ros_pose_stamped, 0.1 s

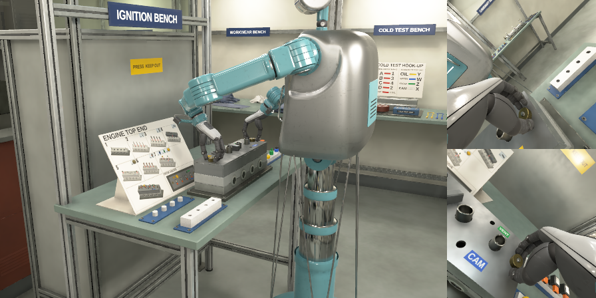R 373 -190 150, 0 -1 -100, 100 -1 0, 30, tips 15 24 124, 24 70 126, 6 69 126. L 374 187 151, 0 0 -100, 100 -4 0, 30, tips 15 -24 125, 24 -69 125, 7 -70 125. Base. Camera -383 1492 572, 46 -85 -25, -88 -47 0
right_pose: {position: {x: 0.3725, y: -0.1895, z: 0.1498}, orientation: {x: 0.711, y: 0.703, z: -0.001, w: 0.003}}
right_gripper: {position: 0.0302}
right_thumb: {thumb_x: 0.0149, thumb_y: 0.0241, thumb_z: 0.1241}
right_index: {index_x: 0.0241, index_y: 0.0697, index_z: 0.1255}
right_middle: {middle_x: 0.0064, middle_y: 0.0688, middle_z: 0.1257}
left_pose: {position: {x: 0.3739, y: 0.1866, z: 0.1507}, orientation: {x: -0.720, y: -0.694, z: 0.000, w: 0.003}}
left_gripper: {position: 0.0303}
left_thumb: {thumb_x: 0.0145, thumb_y: -0.0241, thumb_z: 0.1245}
left_index: {index_x: 0.0238, index_y: -0.0692, index_z: 0.1251}
left_middle: {middle_x: 0.0065, middle_y: -0.0696, middle_z: 0.1249}
base: {forward: 0.0000, left: 0.0000, turn_left: 0.000}

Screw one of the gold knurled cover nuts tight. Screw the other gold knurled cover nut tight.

right_pose: {position: {x: 0.3730, y: -0.1882, z: 0.1499}, orientation: {x: 0.628, y: 0.778, z: -0.001, w: 0.000}}
right_thumb: {thumb_x: 0.0148, thumb_y: 0.0238, thumb_z: 0.1244}
right_index: {index_x: 0.0240, index_y: 0.0698, index_z: 0.1256}
left_pose: {position: {x: 0.3731, y: 0.1858, z: 0.1507}, orientation: {x: -0.648, y: -0.762, z: -0.002, w: 0.002}}
left_gripper: {position: 0.0306}
left_thumb: {thumb_x: 0.0146, thumb_y: -0.0240, thumb_z: 0.1245}
left_index: {index_x: 0.0238, index_y: -0.0691, index_z: 0.1251}
left_middle: {middle_x: 0.0065, middle_y: -0.0697, middle_z: 0.1248}
